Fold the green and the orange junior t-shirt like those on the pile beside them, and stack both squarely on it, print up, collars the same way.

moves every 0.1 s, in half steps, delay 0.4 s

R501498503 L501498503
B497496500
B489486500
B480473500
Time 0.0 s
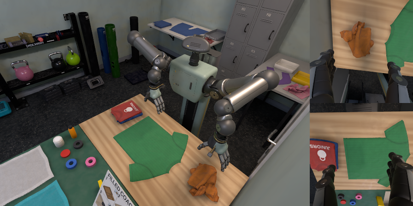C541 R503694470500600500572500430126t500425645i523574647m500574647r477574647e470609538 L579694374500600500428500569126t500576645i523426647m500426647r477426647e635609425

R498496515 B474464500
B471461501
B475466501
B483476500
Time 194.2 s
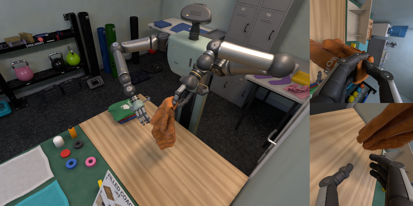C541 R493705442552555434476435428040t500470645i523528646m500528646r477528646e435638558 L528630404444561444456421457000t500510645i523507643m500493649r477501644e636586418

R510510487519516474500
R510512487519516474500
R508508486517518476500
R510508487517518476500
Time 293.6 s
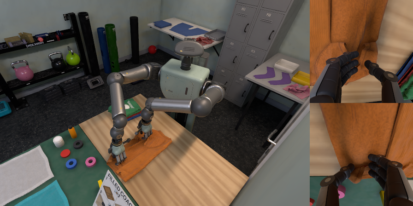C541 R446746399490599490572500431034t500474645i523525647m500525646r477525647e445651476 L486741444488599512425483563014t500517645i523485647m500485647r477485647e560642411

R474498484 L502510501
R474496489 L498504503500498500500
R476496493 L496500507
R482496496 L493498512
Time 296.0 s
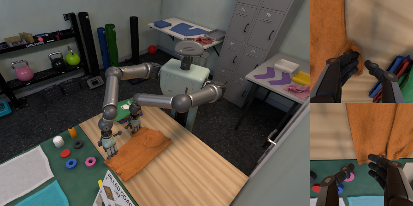C541 R436731401495599490572497431034t500474645i523525647m500525646r477525647e442643481 L466747463489599512420484558014t500517645i523485647m500485647r477485647e539649427

L495498509500496500500
L501490503500496500500i500501499
L502482501499496497500
L503472499499494497500
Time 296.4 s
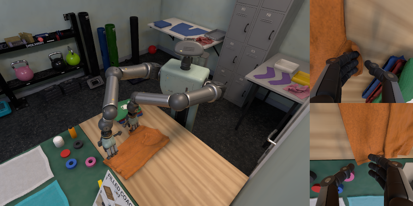C541 R436731401495599490572497431034t500474645i523525647m500525646r477525647e442643481 L462747466488599512418484555014t500517645i523485647m500485647r477485647e536650430

L504464498497494498500
L508458495497494498500i500499501
L509458496499494497500
L507472497
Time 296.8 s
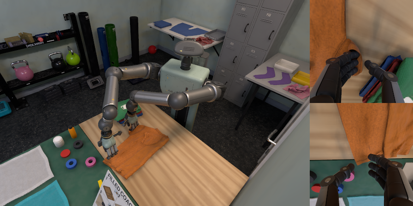C541 R436731401495599490572497431034t500474645i523525647m500525646r477525647e442643481 L462743467489599511416485552014t500517645i523486646m500485647r477485647e536648431

hold
hold
hold
hold
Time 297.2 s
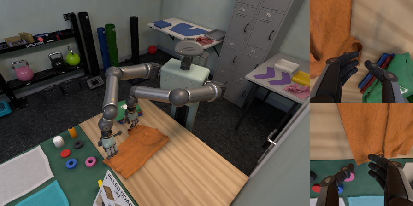C541 R436731401495599490572497431034t500474645i523525647m500525646r477525647e442643481 L463736466490599510414487549014t500517645i523485647m500485647r477485647e537644432

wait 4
R507498500 L506498499 B500499500
R511498497500498500500 L511498497 B501497499
R518498494 L516498493500498500500 B501494498
R522498490 L521500492 B501491498
R528498489 L524498491 B502488498
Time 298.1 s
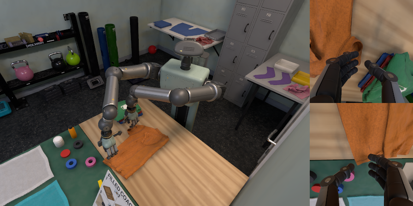C541 R436731401495599490572497431034t500474645i523525647m500525646r477525647e442643481 L463736465491599510414487549014t500517645i523485647m500485647r477485647e537644431

R533498488 L528498489 B502487497
R534500486500498500500 L532498487500498500500 B502486496
R536498484 L534498486 B502486496
R534496486 L532498487 B503486497
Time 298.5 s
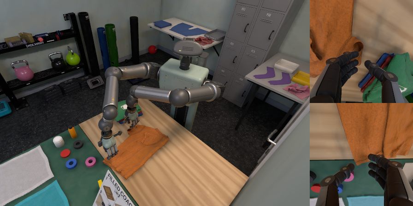C541 R437731401495599490573497431034t500474645i523525647m500525646r477525647e440643481 L463736465491599510414487549014t500517645i523485647m500485647r477485647e536643429

R534498486500498500500 L532500487500498500500 B503487497
R531498488 L528500489 B502488497
R525498490 L522498490 B501490497
R523496493 L520496494 B501491498
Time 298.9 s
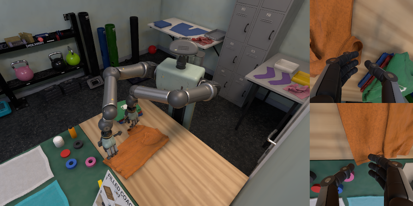C541 R437731401495599490572497431034t500474645i523525647m500525646r477525647e438644481 L463736466490599510414487549014t500517645i523485647m500485647r477485647e534643426

R515496498 L514498497 B501494499
R508498498 L508500498
hold
hold
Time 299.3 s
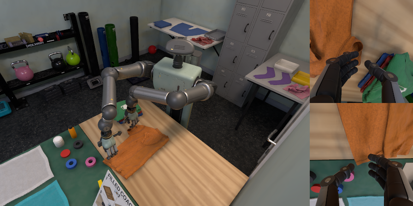C541 R436732401495599490572497431034t500474645i523525647m500525646r477525647e436644481 L463736465490599510414487549014t500517645i523485647m500485647r477485647e533642424

hold
hold
L524506491503502507500
L546512479505504515500
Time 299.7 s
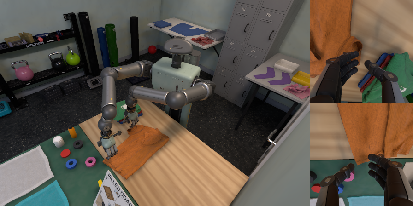C541 R436731401495599490572497431034t500474645i523525647m500525646r477525647e435644481 L463736465490599510414487549014t500517645i523485647m500485647r477485647e533642424

L550516477506504518500
L538518484506502518500
L523526493507502516500
L515530498508500514500
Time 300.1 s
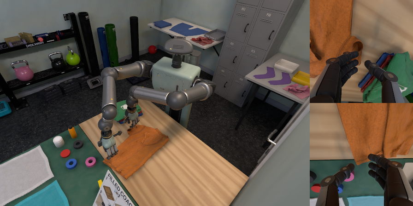C541 R436731402495599490572496431034t500474645i523525647m500525646r477525647e435644481 L466737464487599511415483550014t500517645i523485647m500485647r477485647e539644418

L510528499507500511500
L508522498505500510500
L502514501505500508500
L494504506502500504500
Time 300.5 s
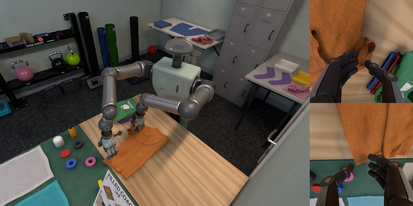C541 R437731401495599490572497431034t500474645i523525647m500525646r477525647e435644481 L472742461475595516419470550014t500517645i523485647m500485647r477485647e550651409

L488498509
L484498514
L481498516
L476498516
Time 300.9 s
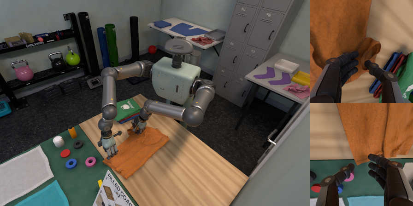C541 R437731401495599490572497431034t500474645i523525647m500525646r477525647e435644481 L473746461469593520421463549014t500517645i523485647m500485647r477485647e553655406

L474500519
L475500518
L478498517
L480498518
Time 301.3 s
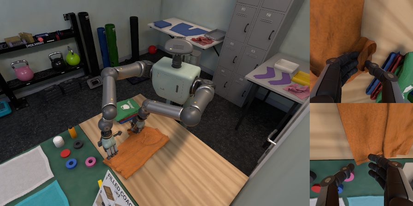C541 R436731401495599490572497431034t500474645i523525647m500525646r477525647e435644481 L469746463469593520421463549014t500517645i523485647m500485647r477485647e549655409

L481498516
L481498516501500503500
L482500517
L482500517501500503500
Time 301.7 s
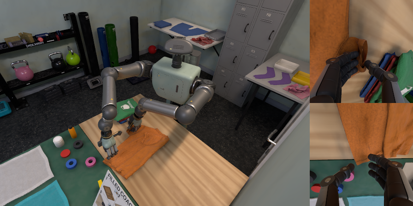C541 R436731401495599490572497431034t500474645i523525647m500525646r477525647e435644481 L463746467469593520421463549014t500517645i523485647m500485647r477485647e543656412

L482498517501500503500
L484498514501500503500
L488498509501500503500
L492498505
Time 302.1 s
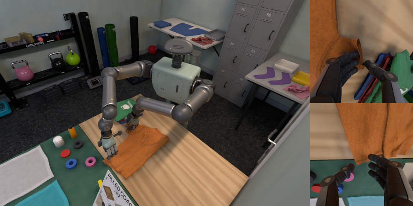C541 R437731401495599490572497431034t500474645i523525647m500525646r477525647e435644481 L459747470468593520421462549014t500517645i523484647m500485647r477485647e539657414

L496490502499498497500
L501480498498496492500
L503470495495496490500
L504466493496496488500
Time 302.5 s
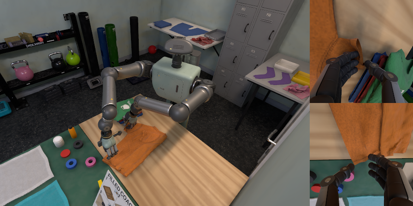C541 R436731401495599490572497431034t500474645i523525647m500525646r477525647e435644481 L455746473467592521422461549014t500517645i523484647m500485647r477485647e537657416

L506470490495492485500
L509476485492490483500
L513480480490490482500
L517480476491488480500
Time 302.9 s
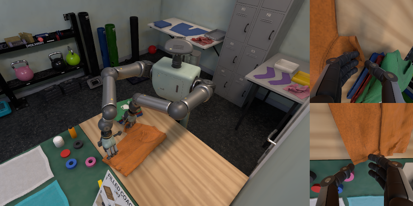C541 R436731401495599490572497431034t500474645i523525647m500525646r477525647e435644481 L455742472472594518419466547014t500517645i523484647m500485647r477485647e535652419

L521482470491488480500
L522486469492488483500
L515492479495492490500
L507496493498498496500
